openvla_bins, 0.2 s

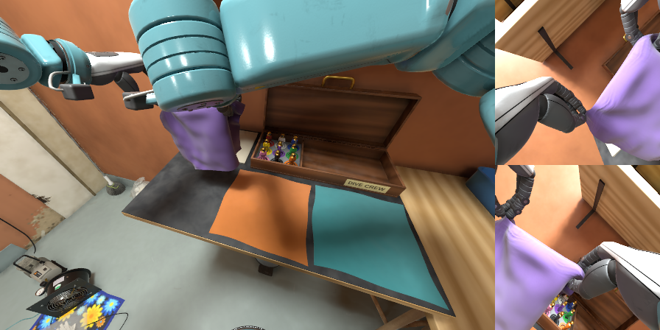R -36 -120 354, 7 33 94, 13 -94 32, 0, tips 16 41 122, 21 55 125, 4 57 124. L -212 -155 391, 20 35 91, -36 89 -27, 0, tips 15 -43 122, 21 -55 125, 5 -53 123. Base. Head -3 43. Camera 426, 0 -73 -68

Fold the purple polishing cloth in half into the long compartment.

137 128 128 126 130 125 0 128 128 128 128 128 128 128 128 128 137 129 126 127 127 127 1 128 128 128 128 128 128 128 128 128 128 128 128 128 128
